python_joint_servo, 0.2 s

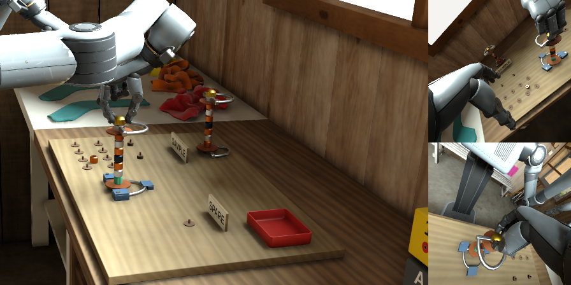R joints 91 28 -69 69 130 -97 -91, 520 50 191, 0 1 -100, -90 43 1, 17, tips 17 29 124, 25 64 125, 6 62 125, -14 42 56. L joints 14 39 16 144 52 -115 23, 442 301 240, -1 0 -100, -99 16 1, 96, tips 17 13 122, 29 -106 123, 6 -107 125, -18 -107 121. Torso joints 672. Base. Camera 116 -1359 630, 39 87 -32, 92 -39 7
right.servo_j([1.588, 0.484, -1.199, 1.203, 2.265, -1.699, -1.589])
right.gripper.move(0.017)
right.move_thumb(0.017, 0.029, 0.124)
right.move_index(0.025, 0.064, 0.125)
right.move_middle(0.006, 0.062, 0.125)
right.move_ring(-0.014, 0.042, 0.056)
left.servo_j([0.242, 0.684, 0.280, 2.507, 0.901, -2.006, 0.398])
left.gripper.move(0.096)
left.move_thumb(0.017, 0.013, 0.122)
left.move_index(0.029, -0.106, 0.123)
left.move_middle(0.006, -0.107, 0.125)
left.move_ring(-0.018, -0.107, 0.121)
torso.move(0.672)
base.move(0.000, 0.000, 0.000)

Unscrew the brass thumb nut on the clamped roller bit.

right.servo_j([1.618, 0.383, -1.201, 1.085, 2.232, -1.857, -1.798])
right.gripper.move(0.003)
right.move_thumb(0.018, 0.041, 0.120)
right.move_index(0.024, 0.057, 0.123)
right.move_middle(0.006, 0.057, 0.122)
right.move_ring(-0.013, 0.042, 0.056)
left.servo_j([0.246, 0.685, 0.280, 2.507, 0.903, -2.009, 0.401])
torso.move(0.671)
